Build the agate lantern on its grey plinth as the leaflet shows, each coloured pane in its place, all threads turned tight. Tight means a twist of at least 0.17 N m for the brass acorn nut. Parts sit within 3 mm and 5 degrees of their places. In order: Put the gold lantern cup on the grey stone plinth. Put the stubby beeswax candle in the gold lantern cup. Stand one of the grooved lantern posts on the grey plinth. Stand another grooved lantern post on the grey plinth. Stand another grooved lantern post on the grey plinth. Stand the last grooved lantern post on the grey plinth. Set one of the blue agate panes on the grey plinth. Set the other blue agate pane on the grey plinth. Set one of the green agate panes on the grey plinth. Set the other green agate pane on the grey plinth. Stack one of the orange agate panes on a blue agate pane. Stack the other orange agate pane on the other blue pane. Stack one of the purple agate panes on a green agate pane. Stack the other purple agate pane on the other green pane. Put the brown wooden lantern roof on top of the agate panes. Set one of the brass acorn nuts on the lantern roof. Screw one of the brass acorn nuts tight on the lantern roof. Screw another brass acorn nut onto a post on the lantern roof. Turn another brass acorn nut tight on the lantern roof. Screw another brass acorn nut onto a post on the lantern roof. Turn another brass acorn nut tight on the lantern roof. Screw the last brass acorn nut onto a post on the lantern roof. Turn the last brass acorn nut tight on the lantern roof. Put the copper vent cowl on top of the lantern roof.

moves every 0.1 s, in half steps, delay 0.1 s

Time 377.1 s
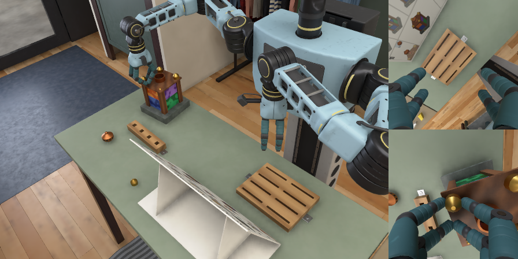C543 R434683525501600499585500552019t519483631i519518631m481506626r481494626e500623564 L538662416500600500517500599079t519548631i519452631m481452631r481548631e574619350

R491498493500590502500t500513496i500481493m500495498r500505498
R484498495500626502500t500508498i500487496m500500501r500500501
R482498498500642500500t500510497i500485495m500498500r500502500
R480498502500648500500t500511496i500483494m500496499r500504499e486502495
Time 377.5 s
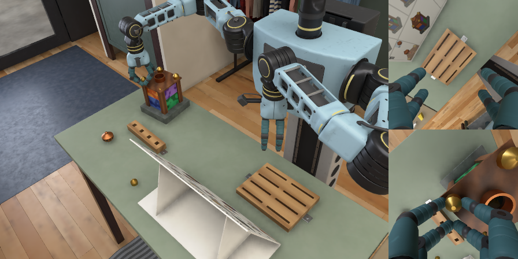C543 R432683525500600498600500507019t519483631i519518631m481507627r481493627e499624564 L538662416500600500517500599079t519548631i519452631m481452631r481548631e574620350

R481498506500650500500t500513496i500481493m500493497r500507497e486504495
R483498511500650500500t500514495i500479492m500491496r500508496e492504497
R487498515500650500500t500514494i500478490m500491495r500509495e494500497
R490498519500650500500i500478491e500500500
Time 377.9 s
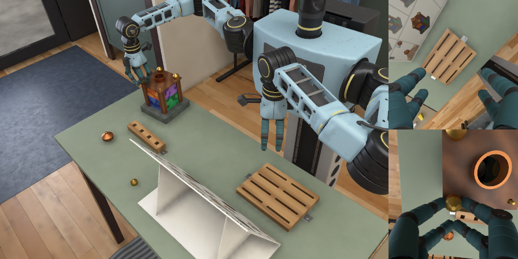C543 R428683526499600498572499431019t519483631i519518631m481506627r481494627e497624563 L538662416500600500517500599079t519548631i519452631m481452631r481548631e574619350

R494498520500650500500i500479491m500492496r500508496e500500500
R498498522502650500500
R502498522502652500500
R508498523502652500500
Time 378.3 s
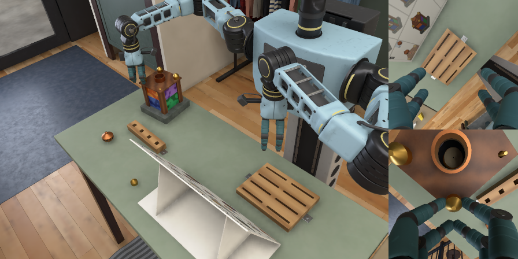C543 R427683529499600500497500400018t519484631i519518631m481506627r481494627e497624563 L538662416500600500517500599079t519548631i519452631m481452631r481548631e574619350

R510498521500644500500t500514495i500478491r500509496e514494505
R509498515500604502500e512502505
R505498507500550502500t500510497i500483494m500494497r500506497e506502503
R500496496500474500500t500504499i500494498m500498499r500502499
